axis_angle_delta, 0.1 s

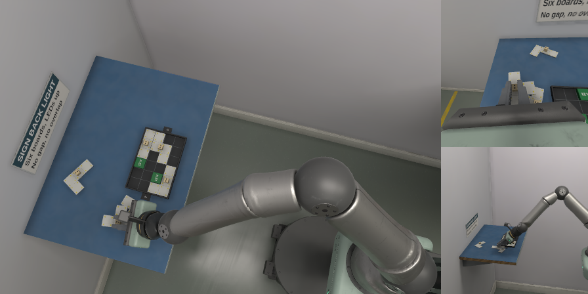R 741 69 1023, 77 10 -63, 13 -99 0, 12. Base. Camera 457 66 1983, 7 -27 -96, -97 -26 0

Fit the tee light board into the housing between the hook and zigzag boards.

position: -0.2 -1.6 0.0; rotation: 0.01 0.00 -1.00 9.5; gripper: 0.0
base: 0.0 0.0 0.0
